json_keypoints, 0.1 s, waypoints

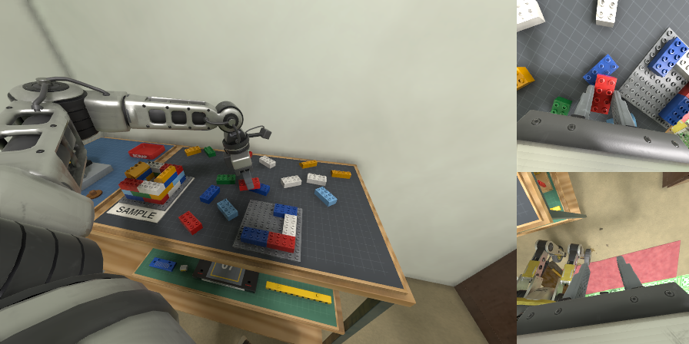R 344 -321 184, 0 0 -100, 34 -94 0, 48. L 444 299 66, 15 -15 -98, -72 -69 0, 30. Base. Camera 113 48 406, 67 44 -59, 55 -84 0
{"right": {"points": [344.5, -320.5, 304.0, 332.8, -288.4, 184.0, 356.0, -352.7, 184.0]}, "left": {"points": [426.7, 316.2, 183.7, 426.1, 281.2, 66.2, 462.5, 316.0, 66.4]}, "base": [0.0, 0.0, 0.000]}

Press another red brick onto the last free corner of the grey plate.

{"right": {"points": [344.2, -320.4, 303.6, 332.5, -288.3, 183.6, 355.7, -352.6, 183.6]}, "left": {"points": [415.9, 290.8, 183.4, 421.9, 264.4, 66.1, 438.6, 275.8, 66.1]}, "base": [0.0, 0.0, -0.001]}
